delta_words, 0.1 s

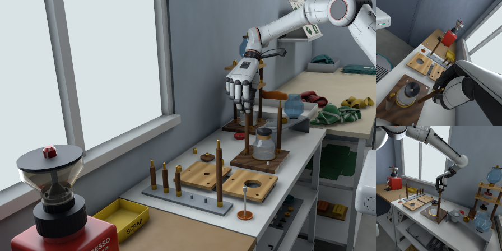R 214 381 1349, 0 100 0, -59 0 -81, 9, tips 22 50 177, 34 81 179, 9 80 179, -14 57 94, -31 56 84. Base. Camera 593, -1 31 95, 100 5 0

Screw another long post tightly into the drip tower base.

R right 0 cw 2 close 9t500508497i499496498m500497497r500500498l501500498 B500500500
